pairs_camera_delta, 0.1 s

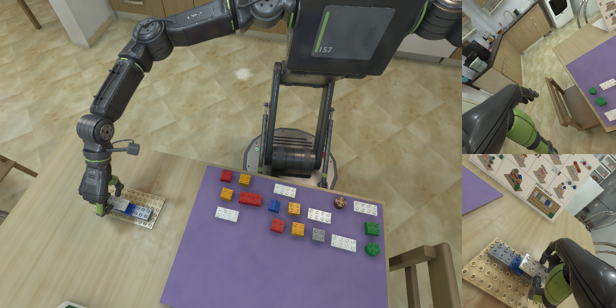R -328 135 736, 6 55 83, -25 82 -52, 13, tips 18 28 107, 17 67 107, 6 44 63, -11 43 56, -22 41 52. L 550 25 491, 0 53 85, 11 -84 53, 96, tips 15 12 123, 21 -106 124, 4 -106 125, -13 -107 122, -28 -104 102. Base. Camera 738, -1 -53 -85

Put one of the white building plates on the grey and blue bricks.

R: position x=-1 y=+3 z=+4 rotation rx=-0.8 ry=-0.9 rz=+0.6 grip=-13 thumb thumb_x=+1 thumb_y=+11 thumb_z=-5 index index_x=+2 index_y=-10 index_z=-4 middle middle_x=+0 middle_y=+0 middle_z=+0 ring ring_x=+0 ring_y=+0 ring_z=+0 little little_x=+0 little_y=+0 little_z=+0 | L: position x=+0 y=+0 z=+0 rotation rx=+0.0 ry=-0.1 rz=+0.0 | base forward=+0 left=+0 turn_left=+0.0
